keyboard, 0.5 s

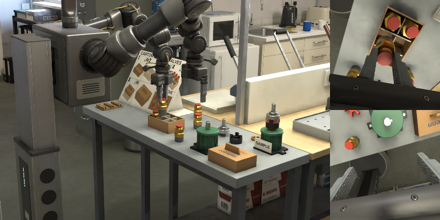R 116 523 1937, 0 100 0, 55 0 -83, 110. L -7 610 2204, 0 100 0, 63 0 78, 27. Base. Camera 754, 0 29 96, 100 -1 0

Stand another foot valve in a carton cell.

L> f40 x27
